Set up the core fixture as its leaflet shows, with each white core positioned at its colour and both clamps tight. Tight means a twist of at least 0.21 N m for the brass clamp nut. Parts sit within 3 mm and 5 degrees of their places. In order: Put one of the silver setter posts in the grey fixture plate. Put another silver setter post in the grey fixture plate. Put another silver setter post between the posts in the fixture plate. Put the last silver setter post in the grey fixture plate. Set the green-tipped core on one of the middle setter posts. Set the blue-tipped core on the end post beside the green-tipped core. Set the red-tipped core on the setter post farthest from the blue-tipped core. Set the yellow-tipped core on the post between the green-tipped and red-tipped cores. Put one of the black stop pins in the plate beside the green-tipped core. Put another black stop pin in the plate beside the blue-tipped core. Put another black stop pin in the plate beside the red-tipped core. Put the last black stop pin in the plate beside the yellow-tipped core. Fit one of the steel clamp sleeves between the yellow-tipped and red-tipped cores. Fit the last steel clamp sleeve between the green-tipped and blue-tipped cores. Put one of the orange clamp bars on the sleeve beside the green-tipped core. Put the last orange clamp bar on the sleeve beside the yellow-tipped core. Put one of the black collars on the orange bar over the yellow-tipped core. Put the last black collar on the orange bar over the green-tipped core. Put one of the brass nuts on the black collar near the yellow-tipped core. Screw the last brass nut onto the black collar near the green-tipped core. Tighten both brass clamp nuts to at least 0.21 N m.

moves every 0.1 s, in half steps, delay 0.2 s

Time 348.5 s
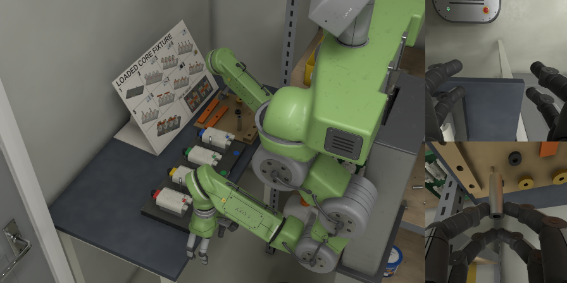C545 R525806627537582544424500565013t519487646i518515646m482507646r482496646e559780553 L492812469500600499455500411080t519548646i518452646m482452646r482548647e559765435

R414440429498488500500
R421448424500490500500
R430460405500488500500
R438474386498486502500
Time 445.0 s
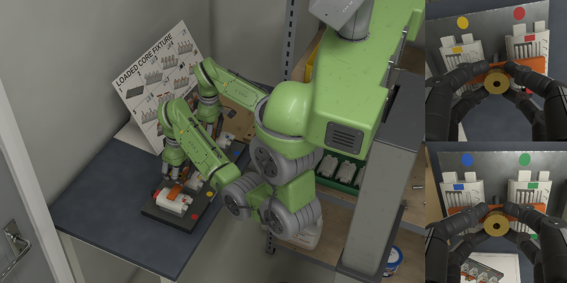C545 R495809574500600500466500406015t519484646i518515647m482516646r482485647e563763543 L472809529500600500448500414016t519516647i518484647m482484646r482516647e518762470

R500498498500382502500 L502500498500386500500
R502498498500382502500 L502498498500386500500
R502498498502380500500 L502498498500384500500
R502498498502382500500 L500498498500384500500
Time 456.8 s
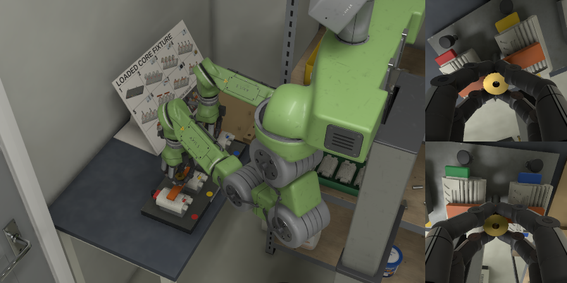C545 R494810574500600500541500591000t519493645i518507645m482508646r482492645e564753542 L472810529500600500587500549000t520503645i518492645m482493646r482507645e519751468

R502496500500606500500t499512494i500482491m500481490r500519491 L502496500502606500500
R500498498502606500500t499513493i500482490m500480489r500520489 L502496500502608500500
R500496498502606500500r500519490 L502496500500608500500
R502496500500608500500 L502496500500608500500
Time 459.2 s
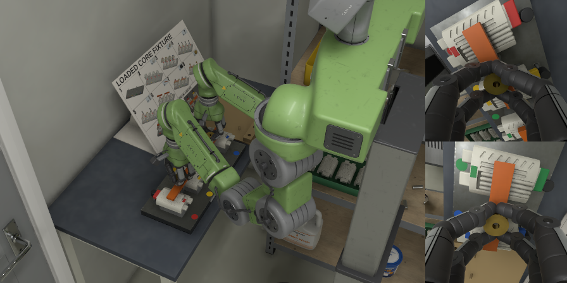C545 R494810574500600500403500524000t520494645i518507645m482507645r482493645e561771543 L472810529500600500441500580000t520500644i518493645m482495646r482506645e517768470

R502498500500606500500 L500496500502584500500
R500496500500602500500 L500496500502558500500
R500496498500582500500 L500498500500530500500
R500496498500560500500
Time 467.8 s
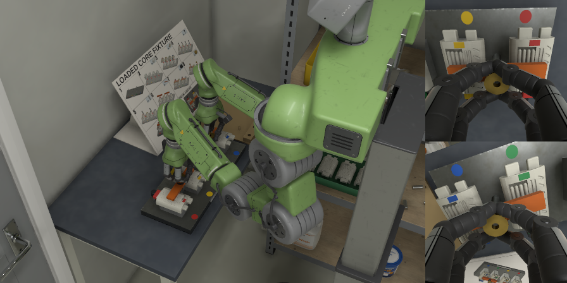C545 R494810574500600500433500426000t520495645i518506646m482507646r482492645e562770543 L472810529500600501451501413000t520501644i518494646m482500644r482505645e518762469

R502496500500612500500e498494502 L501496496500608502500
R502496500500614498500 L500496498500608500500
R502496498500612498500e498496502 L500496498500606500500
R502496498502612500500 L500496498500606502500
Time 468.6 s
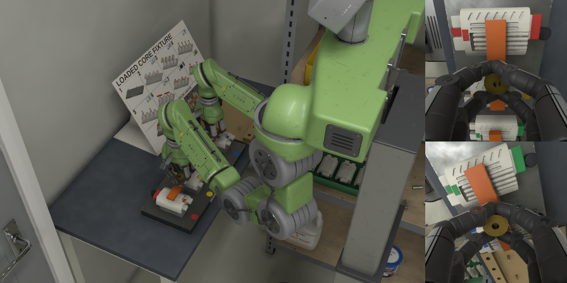C545 R494810574500600500430500571000t520495645i518506646m482507646r482492645e561772543 L472810529500600500412500548000t520500644i518493647m482500644r482505645e518767470

R502496498500528500500 L500496498502608500500
R500496498500510500500 L500496500502602500500
L500496500500580502500
L500496500500556500500
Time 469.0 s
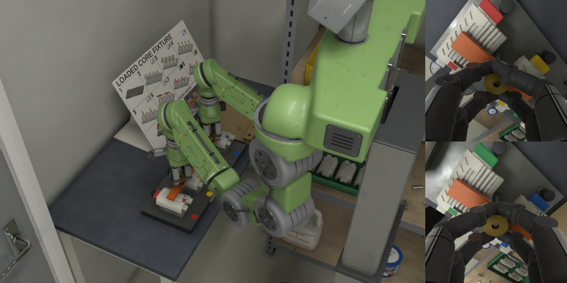C545 R494810574500600500477500597000t520495645i518506646m482507645r482492645e560774544 L472810529501600500481500598000t521500644i518493647m482500644r482505645e517770470

Rt499508496i500487493m500486493r500513493 L500496500500528500500
Re498496502 Le495514505
hold
Ri500486493m500485493r500515493
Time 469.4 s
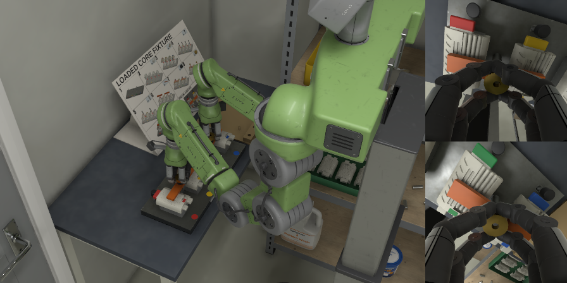C545 R494810574500600500478500597000t520495645i518506646m482507646r482492646e560774544 L472810529500600499524500597000t521500644i518493647m482500644r482505645e517771471

Rm500486493
hold
hold
R500494498r500514493
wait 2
L500498498500500500500
hold
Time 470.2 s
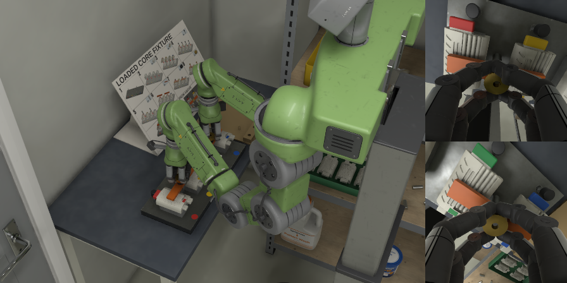C545 R494810574500600500478500597000t520494645i518506646m482507646r482491646e560773544 L472810529500600499525501597000t521500644i518493647m482499644r482505645e516773471

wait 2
L500498498500500500500
hold
Lm500515491r500480489
Rt499508496i500487493 Lt498491494
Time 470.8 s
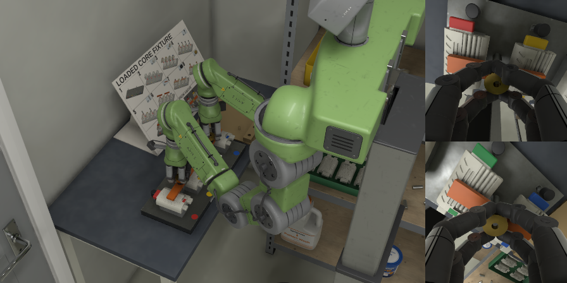C545 R494810574500600500478500597000t520494645i518506646m482507646r482491646e560773544 L472810529500600499526501597000t521500644i518493647m482500644r482506646e516773471

Rt499507496 L500498498500500500500t498492494i500523487m500514490
Ri500488493 Lt498493494i500522487m500513490r500481488
Li500521487
Lt498494495i500520488m500512491r500483489
Rt499507496 Lm500511492r500484490
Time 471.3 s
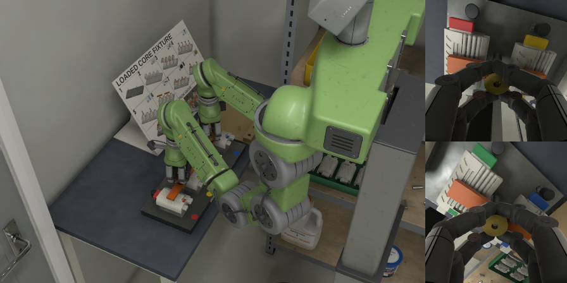C545 R494810574500600500478500597000t520494645i518506645m482507646r482491646e560773544 L472810529500600499526501596000t521501643i518493647m482499643r482506645e516773472

Rt499506496i500489494 Lt499495495i500518489m500510492r500485490
R501494496500498500500t499502497i500493496m500491495r500510495 L500494500502496500500t499500497i500511493m500504495r500491494
R501494496500494500500t499495500i500503500m500500499r500501499 L500494502502492500500t498511501i500497499m500490501r500505500
R501494496500490500500t499489502i500511502m500508501r500495501 L500492502502486500500t498520504i500485503m500480504r500516504
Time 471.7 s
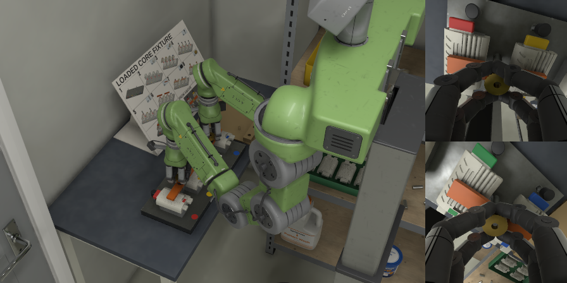C545 R494810574500600500477500597000t520494645i518506645m482507646r482491646e560773544 L472811529500600499526501597000t521501641i518494645m482499642r482505643e517773471

R502494498500482502500t499489503i500512502m500508501r500494501 L500492500502480500500t499521504i500483504m500478505r500518504
R500498498500464500500t499492502m500508501r500494501 L500496498500462500500t499513504m500483505r500515504
R500502498500444500500t500498500i500504500r500496500 L500500498500442498500t500502501i500495500m500494502r500504501
R502502498500418500500t500501500i500500499m500501500r500499500 L500500498500418500500t500497501i500501500m500501501r500498500
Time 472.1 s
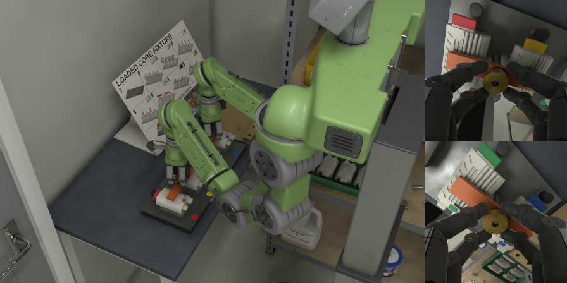C545 R494809574500600500467500594017t519483646i518516647m482514646r482486647e560773544 L472810529500600500514500599025t519521645i518480648m482481646r482520646e516772471

R502500498500398500500i500499500 L503500496500398500500t500496500i500504499m500504499
R505498497500388500500i500499500r500501500 L504500499500390500500t500497500m500504499r500496499
R503498496500386500500t500501500i500499500 L502498498500388500500t500497500i500503499m500504499
R502498498500386500500t500501500i500498500 L502498498500386500500m500503500
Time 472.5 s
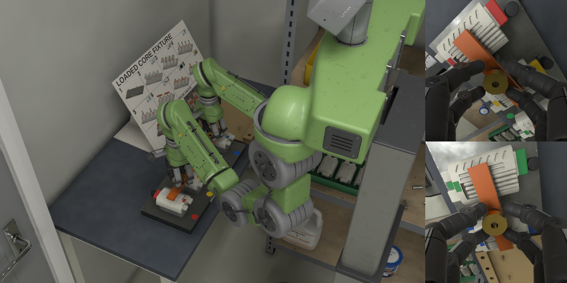C545 R494810574500600500424500565019t519483647i518517646m482516647r482484647e561771544 L472810529500600500462500592025t519520646i518479648m482479647r482521647e517770471

R502500498500386500500t500501500 L500498498500386500500i500502499r500498500
R500498498500386502500 L500500498500386500500i500502500
R500500498500384502500 L500498498500386500500t500499501m500501500e500490500
R502498498500386500500 L502498498500386500500r500499500
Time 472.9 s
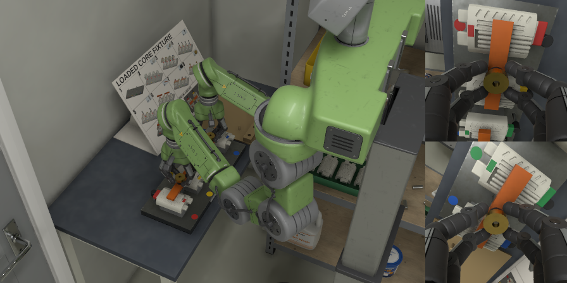C545 R494810574501600500403500477016t519484647i518516647m482516647r482484647e562768543 L472810529500600500403500525019t519517646i518482647m482483646r482518646e517766470

R502498498500386500500 L502498498500386500500m500501500
R502498498500386500500 L502500498500386500500t499499500i500501499m500501500r500499500
R502498498500386500500 L500500498500386500500i500501500
R500498498500386502500 L500498498500386500500
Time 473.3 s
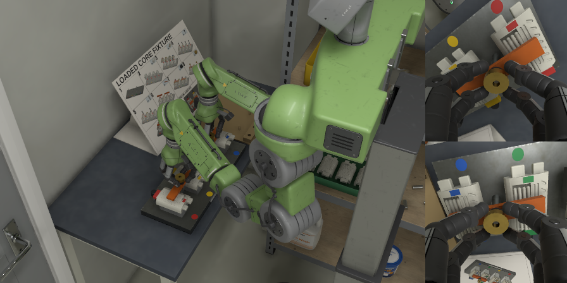C545 R494810574500600499452500412015t519484647i518515647m482516647r482484647e563764543 L472810529500600500417500445017t519516647i518483647m482483646r482517646e518764470

R500500498500386502500 L502498498500386500500
R502498498500386502500 L502498498500386500500
R502498498502386500500e502492500 L502500498500386500500e500488500
R502498498502386500500 L500498498500386500500
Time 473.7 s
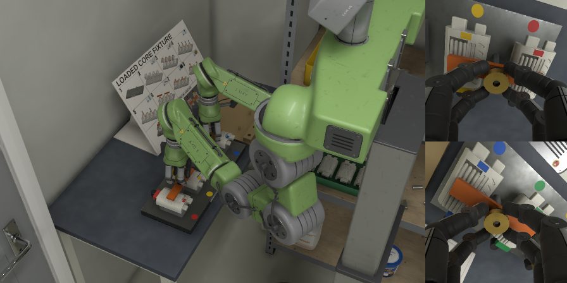C545 R494810574500600499532499405015t519484647i518515647m482516647r482484647e563761543 L472810529500600500485500401016t518516647i518484647m482484646r482516646e518760469

R502498498500386500500 L502498498500388500500
R502498498500384500500 L502498498500386500500
R500498498500384502500 L500498498500386500500
R500500498500384502500 L500498498500386500500
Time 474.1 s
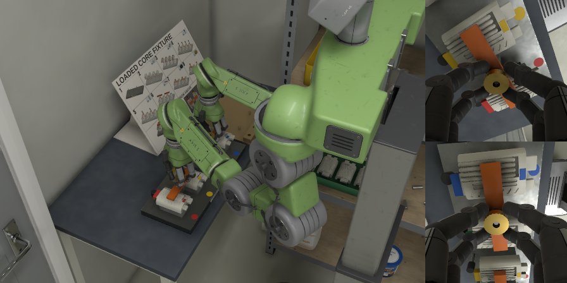C545 R494810574501600500592499460015t519484647i518515647m482516647r482484647e564758542 L472810529500600500562500422016t518516647i518484647m482484646r482516646e519756469

R502500498500390500500 L502498498500390502500
R502498498500410500500 L502498498500410502500e500496498
R502498498500436500500e500502500 L502498498500436500500
R502498500500466500500 L500500498500466500500
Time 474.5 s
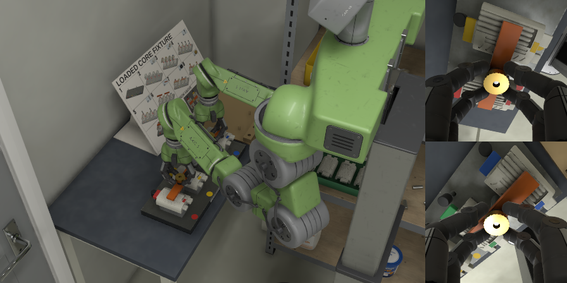C545 R494810574501600500592500539015t519484647i518515647m482516647r482484647e564755542 L472810529500600500600500491016t518516647i518484647m482484646r482516646e519752468

hold
R500498498
L502498498
hold
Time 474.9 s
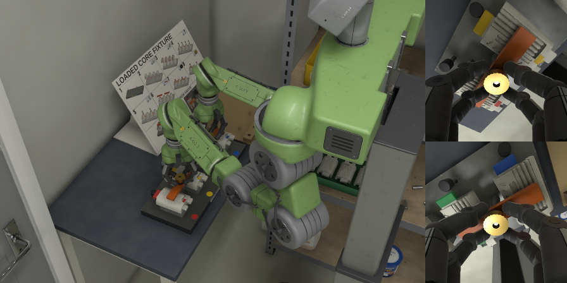C545 R494809574501600500581500558015t519484647i518515647m482516647r482484647e564755542 L472810529500600500599500512016t518516647i518484647m482484646r482516646e519752469

hold
hold
R502500498
hold
R502500498
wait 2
R502498498500502500500t500505500i500495500m500495500r500505500 Lt500495500i500506500m500504500r500496500
R502498498500506500500
R502498498500510502500t500505500i500495500m500495500r500505500 L502498498502504500500t500495500i500506499m500504500r500496500
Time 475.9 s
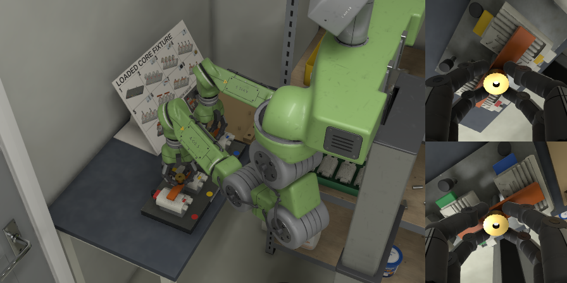C545 R494810574501600500582500558015t519484647i518515647m482516647r482484647e564755542 L472810529500600500599500512016t518516647i518484647m482484646r482516646e519752468

R500500498500514500500i500495500m500494500r500501500 L502498498502506500500t500495500i500506499m500504500r500495500
R502500498500524500500t500501499i500498499m500498499r500502499 L500500498500510500500t500497500i500506500m500502500r500495500
R502500498500538500500t500507497i500490496m500490496r500511496 L500500498500514500500t500501500m500499500r500495500
R500500498502560500500t500513494i500483491m500482491r500519491 L500500498500526500500t500497498i500504498m500504498r500496498
